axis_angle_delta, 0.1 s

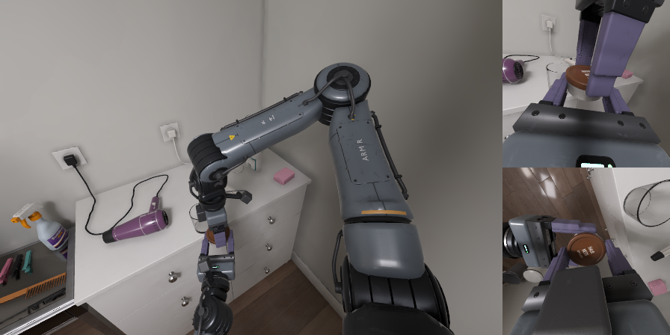R 381 -405 991, 0 0 -100, 57 -82 0, 70. L 382 -408 963, 34 -94 0, -94 -34 0, 62. Head -74 37. Camera 184 -83 1508, 22 -76 -61, -96 -28 0

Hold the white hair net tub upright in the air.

right position: 0.0 0.0 0.0; gripper: 6.1
left position: 0.0 0.0 0.0; rotation: 0.62 -0.48 0.62 0.1; gripper: 5.2
head: 0.1 0.0
